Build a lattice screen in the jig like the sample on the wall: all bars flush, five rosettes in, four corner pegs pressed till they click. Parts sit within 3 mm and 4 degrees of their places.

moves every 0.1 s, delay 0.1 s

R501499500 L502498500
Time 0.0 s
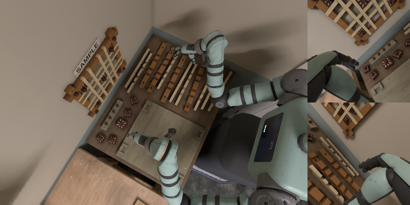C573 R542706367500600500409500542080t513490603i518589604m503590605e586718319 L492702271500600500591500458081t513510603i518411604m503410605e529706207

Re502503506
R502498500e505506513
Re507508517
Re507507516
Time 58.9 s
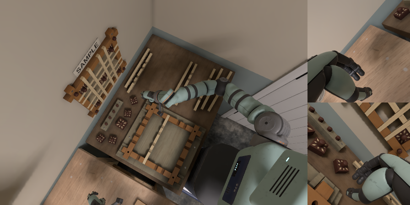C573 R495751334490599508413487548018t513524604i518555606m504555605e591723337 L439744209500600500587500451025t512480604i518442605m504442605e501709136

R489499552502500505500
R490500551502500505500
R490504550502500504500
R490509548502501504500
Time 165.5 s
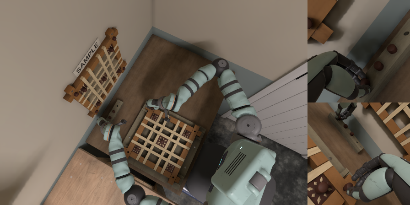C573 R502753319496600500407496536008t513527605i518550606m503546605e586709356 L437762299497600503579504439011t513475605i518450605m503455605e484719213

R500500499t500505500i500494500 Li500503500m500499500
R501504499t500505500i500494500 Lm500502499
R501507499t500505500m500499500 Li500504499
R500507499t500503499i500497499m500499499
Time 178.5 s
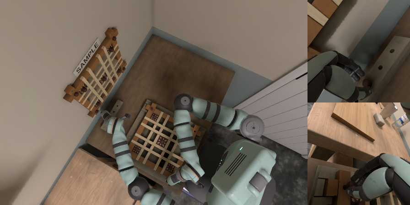C573 R527755228509599505411510456009t513526605i518549606m504546605e538705310 L442761308497600503575504434022t512478604i518443606m503443605e488718221

R501503499
hold
L502499499
hold
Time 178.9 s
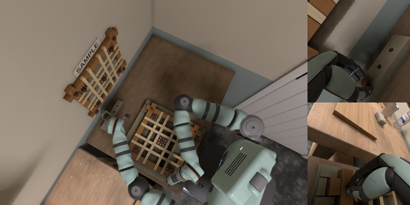C573 R527757228508600505411510456009t513526605i518549606m504546605e538706310 L442762308497600503575504434022t512478604i518443606m503443605e488718221

Lt500498500i500504500m500502500
R501500500 Lt500496500i500506500m500505500
R501501500t500504499i499497500 L501499499t500496500i500506500
Rt500501500i500499500 Lt500496500i500506499m500505500
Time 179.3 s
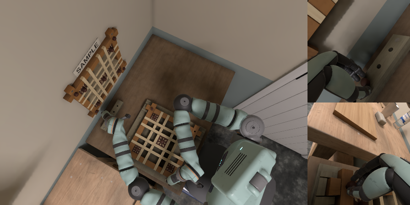C573 R527757228508599505411510456009t513526605i518549606m504546605e538706310 L442762308497600503575504434018t512476604i518446606m503445605e488718221

R501499500t500499500i500500499m500501500 Lt500497500i500506499m500505500
R501498500t500498500i500501499m500502500 Lt500501500i500501500m500505500
R502496499t500498500i500502500m500503500 Lm500505500
R502492499t500498500i500503500m500503500 Lm500505500
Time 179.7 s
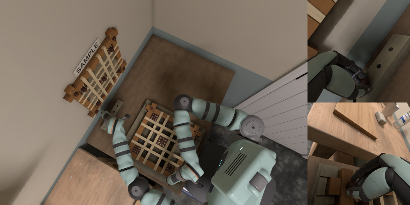C573 R527757228509599505411510456010t512525605i518550606m504547605e538706310 L442762308497600503575504434011t512474605i518450606m503451605e488718221

R503489498t500506499i500496500m500497500 Lm500505500
R503490498t500509499i499493499m500495500e500498501 Lt501497499i500503499m500500499
R502493499m500495500 Lt501496499
R501497500t500505500i500494500m500495500
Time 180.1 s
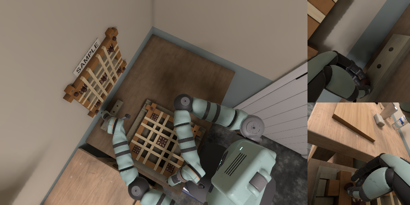C573 R528753227508600505411510456006t512528605i518548606m503546605e538704309 L442762308497600503575504434010t513475604i518450606m503455606e488718221

R500500500t500504500i500496500m500497500
R501504500t500504500 Lt500498500
R501507500t500501499i500497499
R501508500t501503499i500497499m500499499
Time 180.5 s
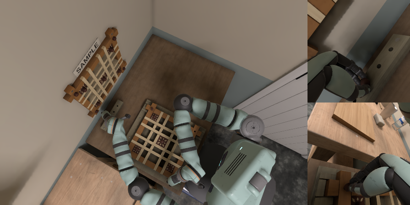C573 R528754227508599505411510456000t512533605i518543606m503542605e538705309 L442762308497600503575504434010t513475604i518450605m503454605e488718221

R501508499
R500509499
R500510499m500501502
hold
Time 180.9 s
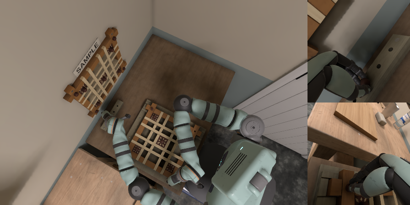C573 R528757227508600505411510456000t513533605i518542605m504539603e538707309 L442762308497600503575504434010t512475604i518451605m503454605e488718221

R500507500
hold
hold
R501503500
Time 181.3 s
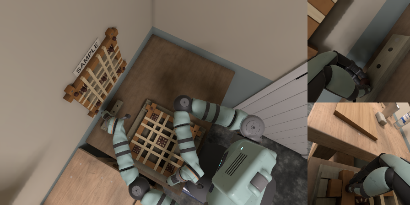C573 R527757227508599505411510456000t512532605i518541605m504538603e538707309 L442762308497600503575504434010t512475604i518451605m503454605e488718221

R501499501500501500500
R501491506500502500500
R500484513500503501500m500502501
R498484526500506501500t500499500i500502501m500505501 L502495499
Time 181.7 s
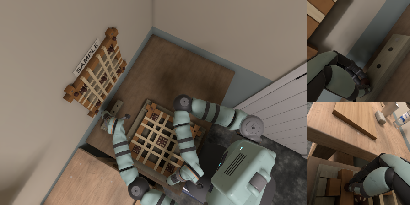C573 R527756228509599505410511457000t513533605i518542605m504540605e538705310 L442762308497600503575504434010t512475604i518451605m503454605e488718221

R497488539500509501500t500492500i500511501m500513501e518496538 L503491499
R495492548500511501500t500488500i500511499m500516500 L502486500
R494495552500512501500t500489500i500514500m500513500 L503482500
R495496553500512501500i500509500 L507479498
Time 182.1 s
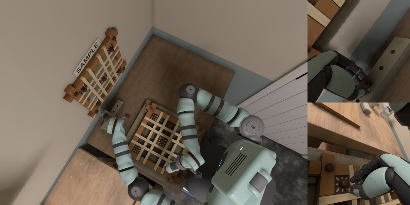C573 R525751244508600504405508469010t513528605i518549606m504551606e546702324 L442759308497600503575505434010t512475604i518451605m503454605e488716221

R494495553501512501500i500505500 L513477497500502501500
R494495553501512501500 L527479494500505500500
R494495553501512501500 L539483492500507499500e490494480
R494496553501513501500 L547489491500509500500e490495481
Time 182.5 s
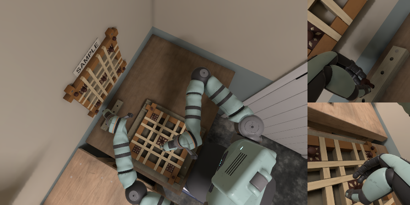C573 R523749268506600502401507486024t513521604i518558605m504558606e562701342 L449750307496600503573505431010t512475604i518451605m503454605e485713216

R494496553501513502500 L552494490499510500500
R494495553501512502500 L554497490499510499500
R494495553501512501500 L555498491500510498500
R494495553500512501500 L555499490500510499500
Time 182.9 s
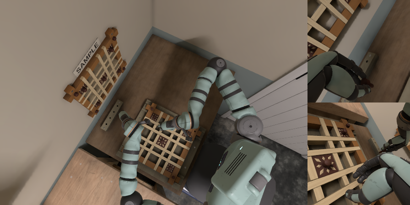C573 R521748292504600501400504505024t513521605i518558605m504558606e582701354 L470747302496600504562506422010t512475604i518451605m503454605e481712208

R494495552500512502500 L555499490499510499500
R494495552501513502500 L554499490499510499500
R493495552501513501500 L554499491499510499500
R493495552501512501500 L554499491500510499500
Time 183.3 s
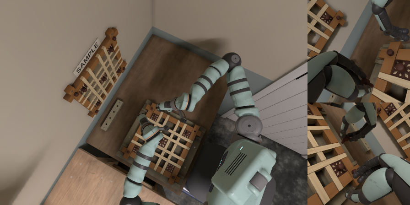C573 R518746316503600500403502524024t513521605i518558605m504558606e598700358 L494747298496600505550506414010t512475604i518451605m503454605e480711206

R494495551501512502500 L554499490500510499500
R494496549501512502500 L555499490499510499500
R495496545501511501500 L555498490499510499500
R496496532501508501500 L555498490500510499500
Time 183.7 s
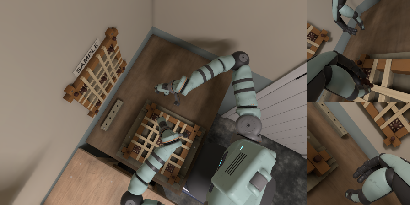C573 R515745339501600500409501541024t513521605i518558605m504558606e606699359 L518747294497600505537506407010t512475604i518451605m503454605e482710211

R497496519501505501500 L554499490500510499500
R499497508 L554500490500510500500
L553502490500510500500
L549505491500509499500
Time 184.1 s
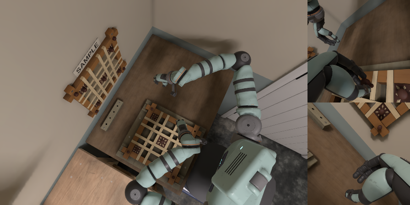C573 R514744350500600500413500549024t513521605i518558605m504558606e607699359 L541747290498600506522506403010t512475604i518451605m503454605e487707221

L542507492500508499500
L528507494500505500500
L515505496500503499500
L506502497
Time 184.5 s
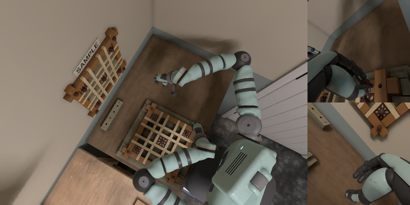C573 R514744350500600501413500549024t513521605i518558605m504558606e607699359 L558750287499600506512506401010t512475604i518451605m503454605e494706230

hold
hold
hold
hold
hold
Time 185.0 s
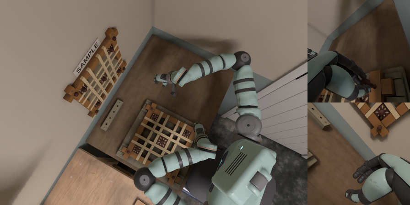C573 R514744350500600501413500549024t513521605i518558605m504558606e607699359 L561752286500600505510505401010t512475604i518451605m503454605e494707231

hold
R500498498 L499499499
hold
R500498498
L501499498
hold
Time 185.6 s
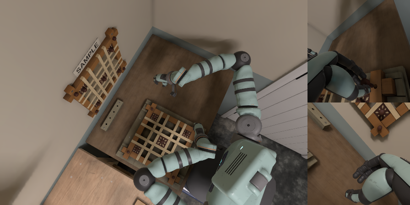C573 R514744350500600501413500549024t513521605i518558605m504558606e607699359 L560752286500600505510505401010t512475604i518451605m503454605e494708231

L501500499499500501500
L502502500498500501500
L502504501498500500500
L501505500e500509500
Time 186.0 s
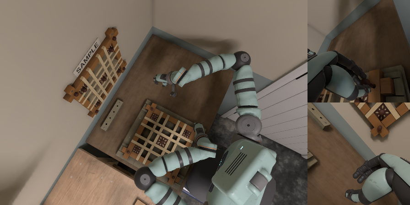C573 R514744350500600501413500549024t513521605i518558605m504558606e607699359 L561753286499600503510504401010t512475604i518451605m503454605e495707231

L500506499e500511499
L500507498e500510499
L501505498e500507499
Le500504499
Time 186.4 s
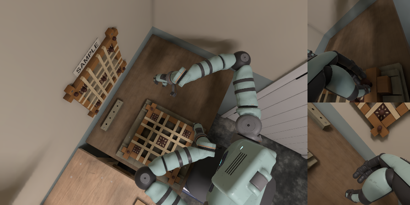C573 R514744349500600501413500549024t513521605i518558605m504558606e607699359 L561756286499600503510503401010t512475604i518451605m503454605e495711232

hold
L500499499
hold
hold
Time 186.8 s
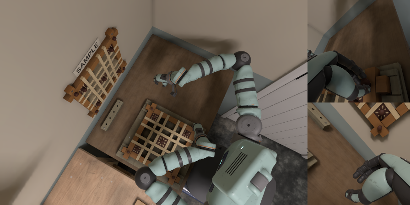C573 R514744350500600501413500549024t513521605i518558605m504558606e607699359 L561757287499600503510503401010t512475604i518451605m503454605e495711231

L501500498
Li500501500
L501499499t500501500i500499500
L500498499m500499500
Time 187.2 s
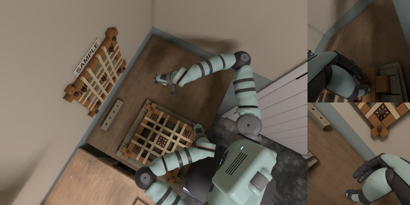C573 R514744350500600501413500549024t513521605i518558605m504558606e607699359 L561757286499600503510503401010t512475604i518450606m503454605e495712231

L500497499t500502500i500498500m500498500
L501494498t500502500i500498500m500497500
L502489498t500502500i500498500m500497500
L503488498t500494500i500506500m500504501
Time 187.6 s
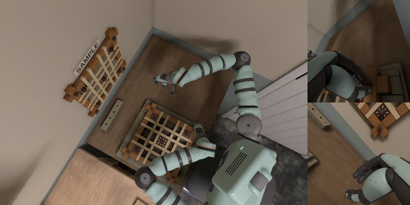C573 R514744350500600501413500549024t513521605i518558605m504558606e607699359 L561756286499600503510503401014t512477604i518449606m503452605e495711231

L502492498i500506500m500504501
Li500506499m500505500
Lt500495500i500506500m500504500
L500501499t500495500i500505500
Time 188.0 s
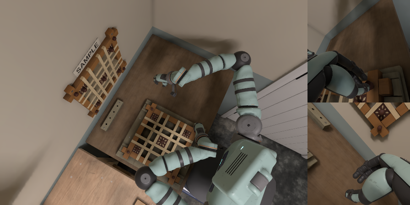C573 R514744350500600501413500549024t513521605i518558605m504558606e607699359 L561753286499600503510503401005t512472604i518454605m503455605e495708232

L500505499t500495500m500502500
L501508499t500495500
L501508499t500498499i499502499m500501499
L501509499t501497499i499503499
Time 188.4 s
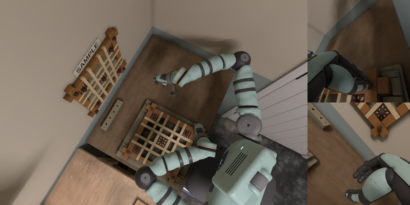C573 R514744349500600501413500549024t513521605i518558605m504558606e607699359 L561755287499600503510503401000t512467605i518458606m503459605e495710232

L501510500i499504498m500502500
L501509500
L501508499i500502499m501501500
hold
